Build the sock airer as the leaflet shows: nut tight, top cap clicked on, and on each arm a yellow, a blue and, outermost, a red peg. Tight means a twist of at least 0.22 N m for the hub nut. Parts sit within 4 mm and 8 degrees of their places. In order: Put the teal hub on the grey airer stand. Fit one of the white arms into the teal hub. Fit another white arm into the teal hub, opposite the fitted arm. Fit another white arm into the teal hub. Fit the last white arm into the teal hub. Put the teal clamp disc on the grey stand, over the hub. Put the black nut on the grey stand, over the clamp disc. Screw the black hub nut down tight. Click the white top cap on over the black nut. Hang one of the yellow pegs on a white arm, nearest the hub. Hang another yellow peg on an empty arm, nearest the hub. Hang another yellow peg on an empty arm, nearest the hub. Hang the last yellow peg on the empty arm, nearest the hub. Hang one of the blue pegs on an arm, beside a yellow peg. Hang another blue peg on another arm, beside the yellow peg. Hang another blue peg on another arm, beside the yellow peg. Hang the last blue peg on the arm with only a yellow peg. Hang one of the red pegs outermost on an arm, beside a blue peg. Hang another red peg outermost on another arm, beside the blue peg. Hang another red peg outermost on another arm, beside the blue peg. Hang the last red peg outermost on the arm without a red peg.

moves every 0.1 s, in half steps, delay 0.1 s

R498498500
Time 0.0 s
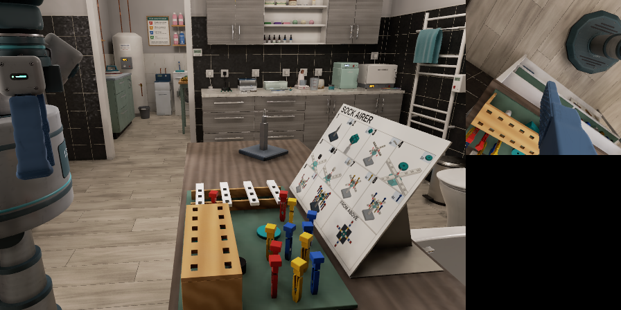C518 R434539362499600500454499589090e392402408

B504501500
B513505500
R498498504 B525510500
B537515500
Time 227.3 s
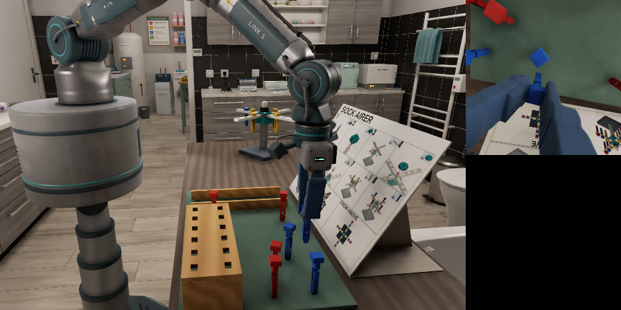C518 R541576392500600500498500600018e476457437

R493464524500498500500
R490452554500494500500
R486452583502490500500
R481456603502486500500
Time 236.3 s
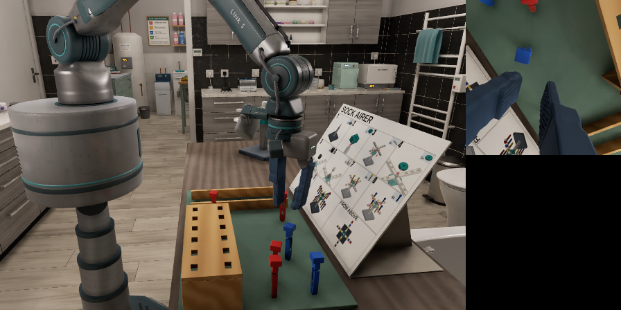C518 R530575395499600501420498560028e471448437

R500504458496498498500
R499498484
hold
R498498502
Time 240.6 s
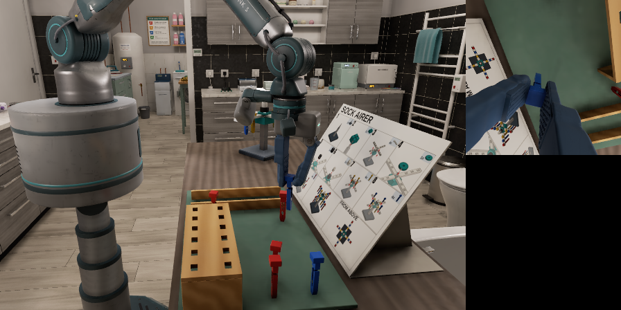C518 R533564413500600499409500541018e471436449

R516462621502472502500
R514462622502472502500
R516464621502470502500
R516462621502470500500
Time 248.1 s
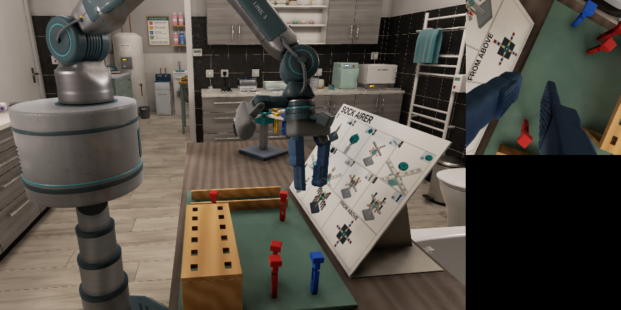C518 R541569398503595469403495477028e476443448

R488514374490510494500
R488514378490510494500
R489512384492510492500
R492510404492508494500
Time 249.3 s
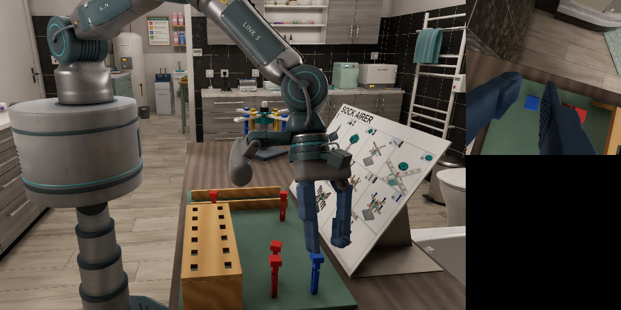C518 R538574359504592460401500489028e473460432

R494544506
R498536502
R496526502
R496512502
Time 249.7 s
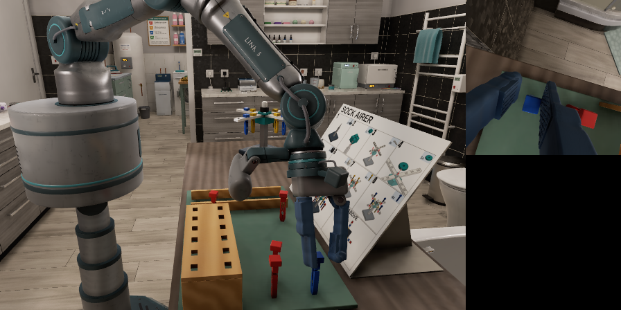C518 R538583359504591460401499489028e475466431

hold
hold
R498498500500500500472
hold
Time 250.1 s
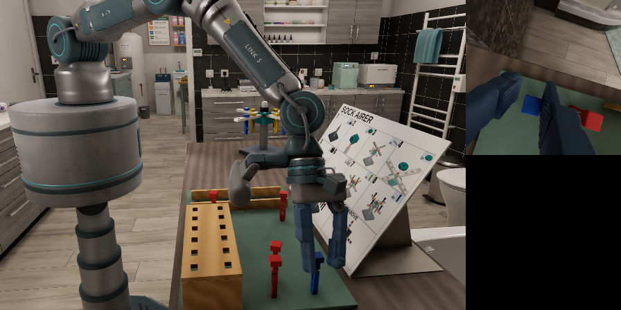C518 R538584359504591460401500489028e475466431

hold
hold
hold
hold
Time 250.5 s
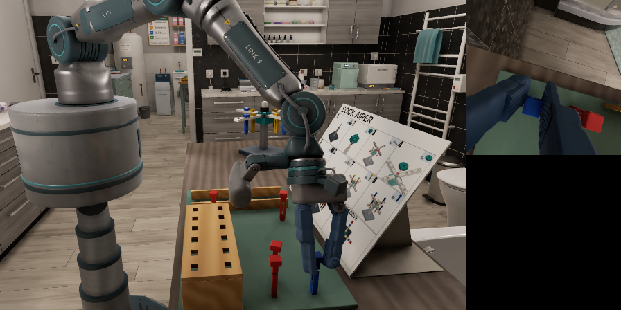C518 R538584359504591460401499489017e475466431

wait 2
R496494502
R496480502
R498464502
R498454502
R496456502
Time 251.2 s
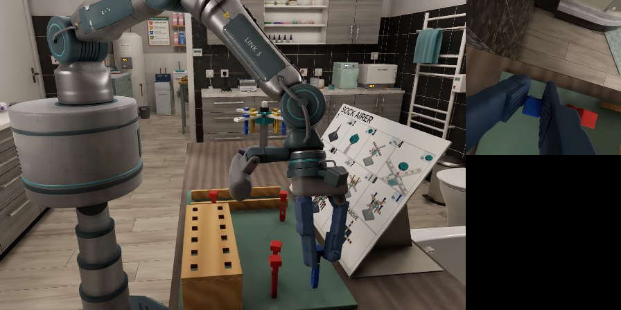C518 R538579359504591459401500489017e474462432

R496472500
hold
hold
hold
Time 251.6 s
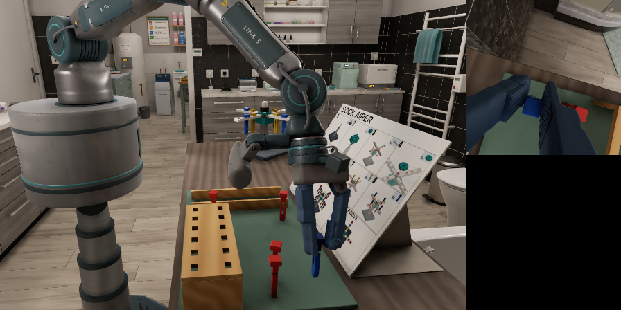C518 R538576359504591460401499489017e473460432

R499488522502510494500
R502482548506522490500
R506472580509536484500
R507468602513546479500
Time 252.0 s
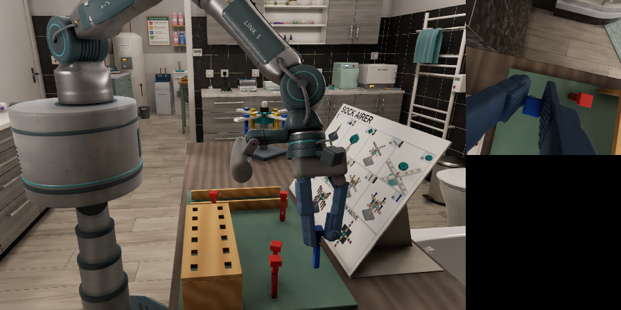C518 R539573368505592462400507504017e474454436

R507462616515552475500
R510462622517556475500
R510462626517558475500
R510462626517558477500
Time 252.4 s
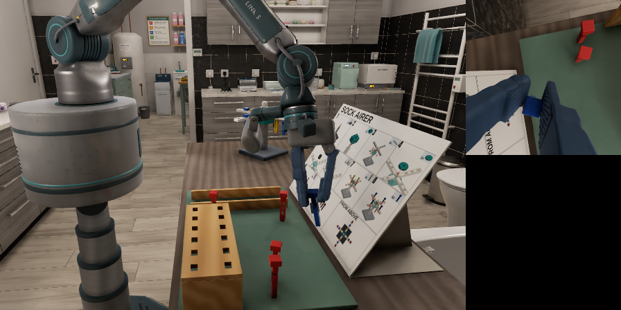C518 R541566392508595468412522543017e474440447

R510462626519558479500
R510460624519558479500
R510460624519560479500
R510460626521560481500
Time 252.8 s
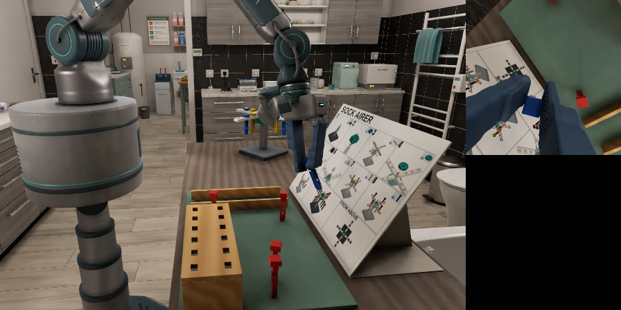C518 R543558418511596475442526577017e472430460

R508462626521560483500
R510462626521558485500
R510462626521558485500
R512460626521560485500
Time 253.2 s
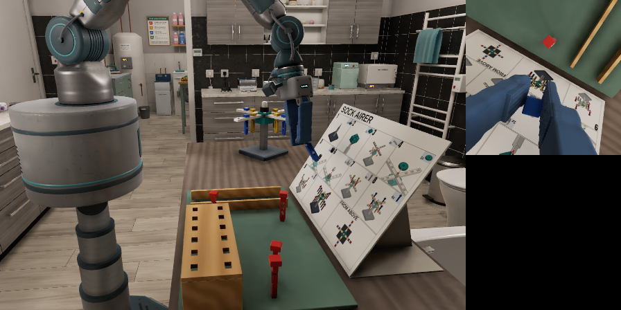C518 R546551444513598484483518597017e469422472

R510460626521560487500
R510460626524560489500
R510460626524560489500
R510460626524560491500
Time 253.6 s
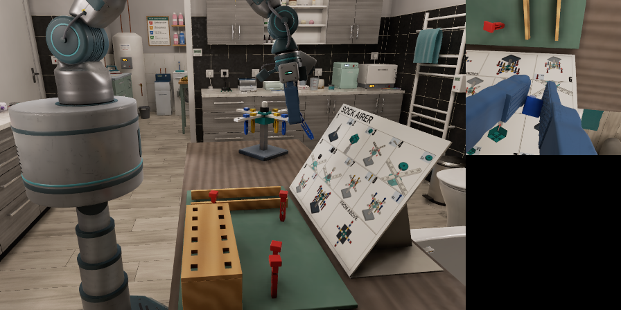C518 R548543469517598492528503596017e466416483

R510462626524560493500
R512466626526560493500
R512470628526560495500
R512474628526562495500
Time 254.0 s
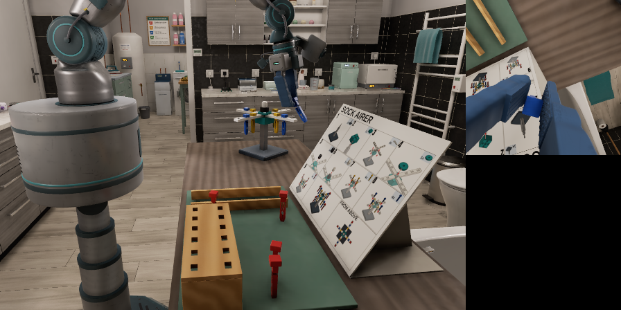C518 R550537495519598500566487574017e463413493

R512480630526562497500
R512486630526562499500
R512494630528562499500
R512498628528562501500
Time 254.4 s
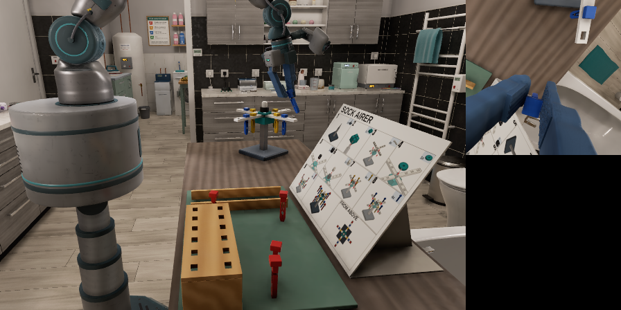C518 R554534522523597508591476534017e463414503

R512504628528560503500
R514508628528560503500
R514512628528560503500
R512512628530562505500
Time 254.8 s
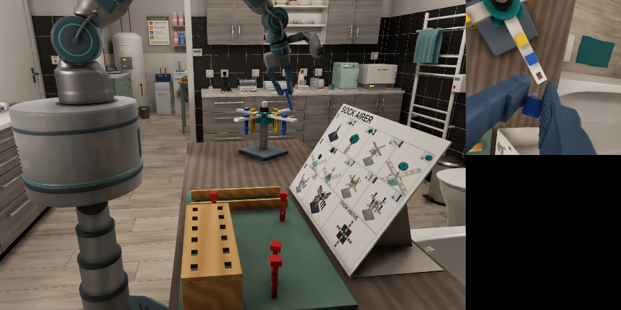C518 R557536549526595516596476486017e466419514

R512512628530560507500
R514510626530558509500
R512510622530556509500
R511510610528552509500
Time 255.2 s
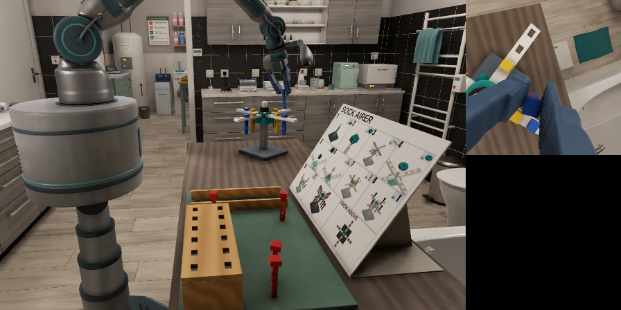C518 R559539575529593524582489443017e468427525

R508508584522540507500
R507504556514526505500
R503500528508512502500
hold
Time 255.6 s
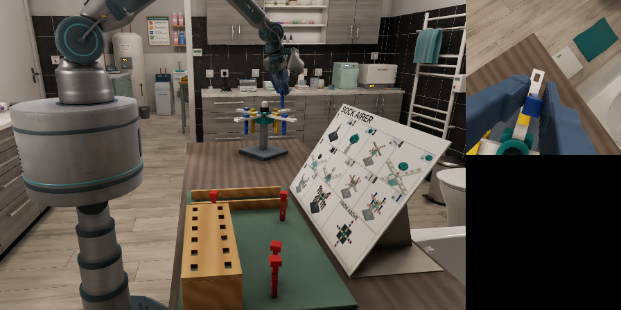C518 R561541588530591528568500427017e469432531

R498496498502500500500
hold
hold
hold
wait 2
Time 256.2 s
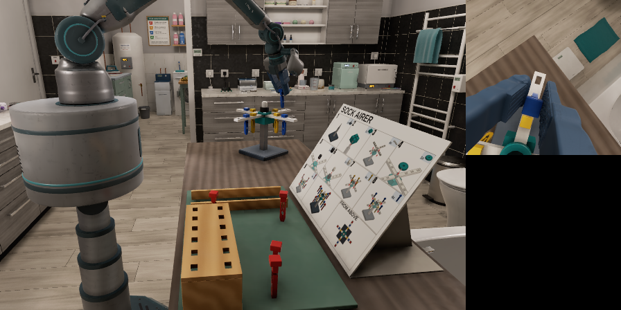C518 R561541588530591528568500427017e469432531

R500496496
hold
R498498496
hold
hold
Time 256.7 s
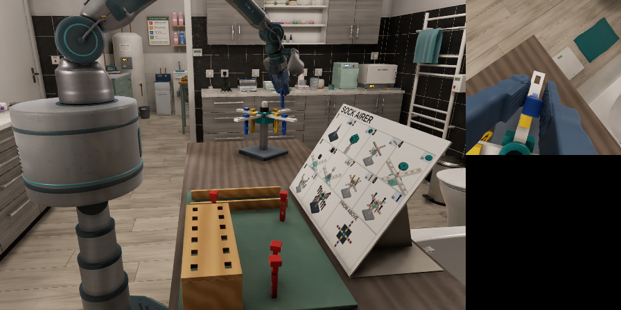C518 R561541588530591528568500427017e469432531

R496500500494500504500
R496502498490500506500
R496508498488498507500
R498512496490498506500
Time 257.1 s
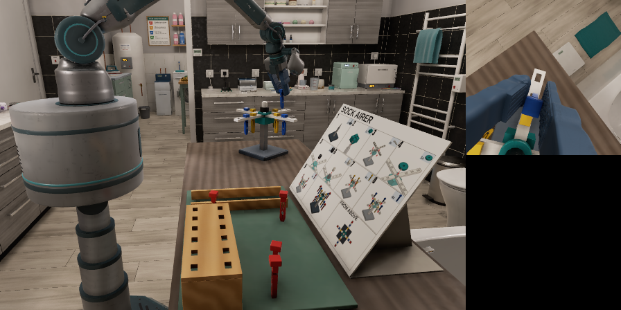C518 R561542588527593524568499427017e470434532

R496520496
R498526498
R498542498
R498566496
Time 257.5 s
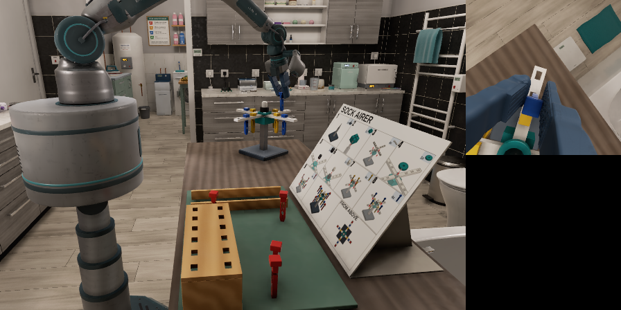C518 R561544588526594522568498427017e472437533

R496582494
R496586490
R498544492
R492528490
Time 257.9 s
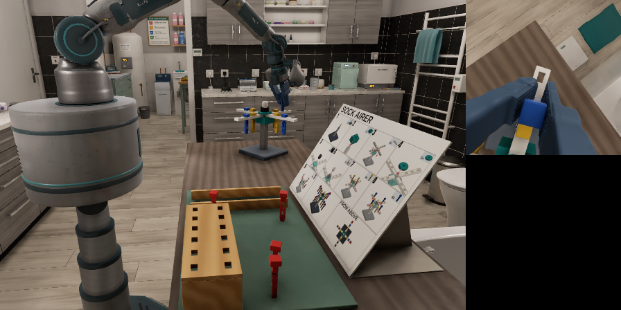C518 R561553588525594522568499427009e474442534

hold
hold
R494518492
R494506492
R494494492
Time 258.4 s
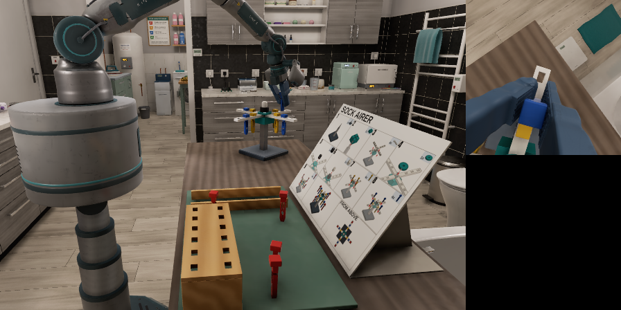C518 R561553588525594522568499427009e474441534

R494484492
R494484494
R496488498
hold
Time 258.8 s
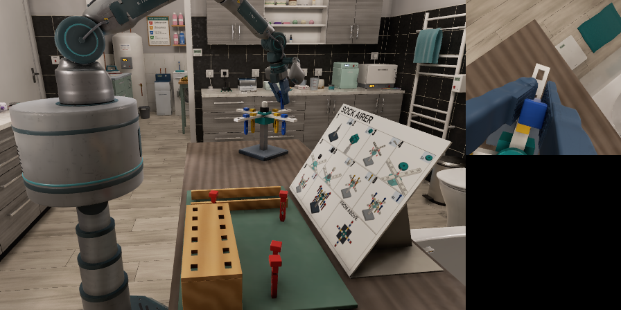C518 R561551587525594521568498427009e473439534

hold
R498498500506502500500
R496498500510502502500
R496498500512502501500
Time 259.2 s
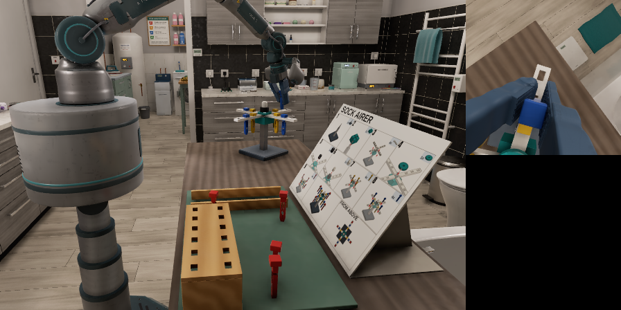C518 R561551588525594524568501426009e473439533

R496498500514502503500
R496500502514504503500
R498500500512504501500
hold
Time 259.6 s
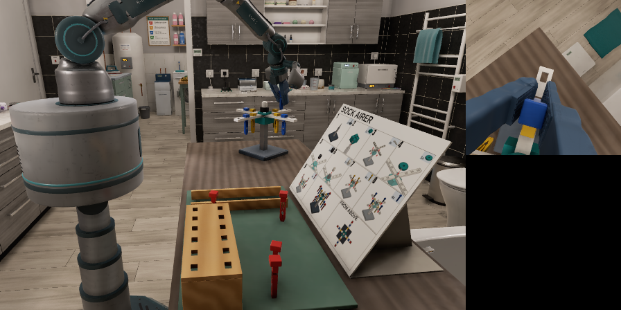C518 R560551588524592532566509425009e474439531

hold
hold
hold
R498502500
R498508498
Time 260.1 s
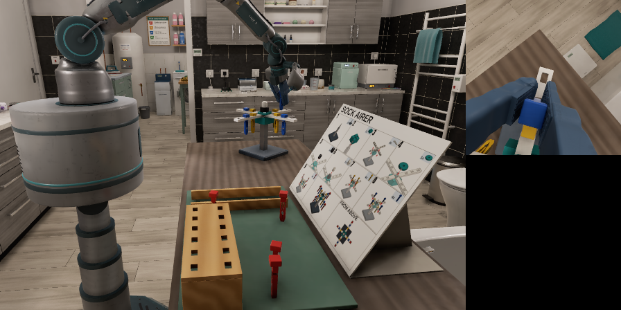C518 R560552588524591533566510425009e474439531

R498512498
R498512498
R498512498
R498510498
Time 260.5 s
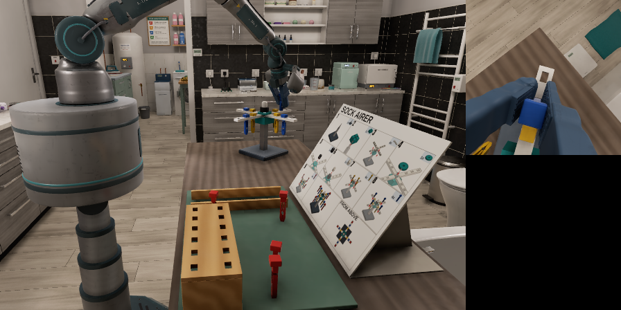C518 R560555588524591533566510425009e475440531

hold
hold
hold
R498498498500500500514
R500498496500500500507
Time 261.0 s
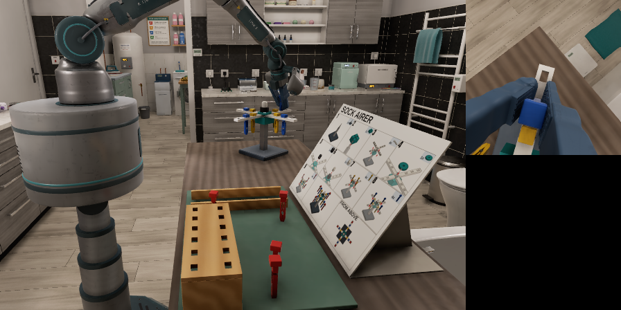C518 R560556588524591533566510425009e475441531

R502498494
R502496494
R502498496
hold
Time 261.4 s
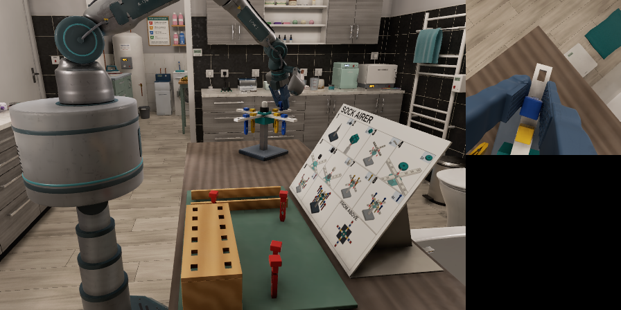C518 R561556587524591533566510425017e476441531

R498498498
hold
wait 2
R500496498500500500509
R500496496
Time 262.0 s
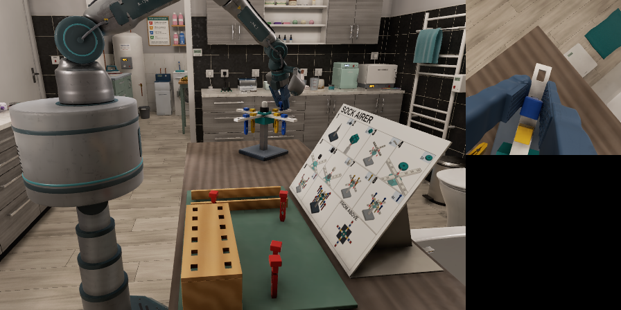C518 R561556587524591533566510425017e476441531

hold
hold
hold
R500496498
